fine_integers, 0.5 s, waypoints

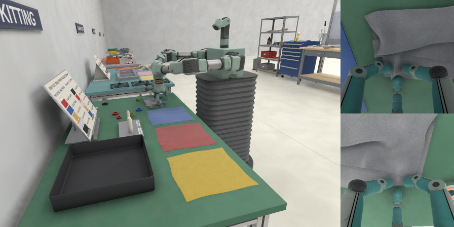R 533 -70 12, 0 0 -100, -51 -86 0, 18, tips 0 -17 141, 17 10 141, -12 7 140. L 548 80 11, 0 1 -100, 49 -87 0, 19, tips 0 19 141, 17 -9 141, -12 -7 139. Base. Camera 799 1457 481, -21 -91 -37, -97 24 -5
53275,-6983,1151,30289,-8330,51,1817,0,-1738,14116,1747,994,14073,-1189,696,13954,54800,7953,1052,-30368,-7874,-56,1898,0,1918,14135,1690,-939,14075,-1201,-711,13934,0,0,0

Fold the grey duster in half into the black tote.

53246,-7029,1290,30277,-8335,-45,0,0,-843,13903,408,196,13672,-52,69,13584,54830,7966,1239,-30338,-7998,-45,0,0,707,13973,424,-234,13827,-77,3,13703,-36,29,-2
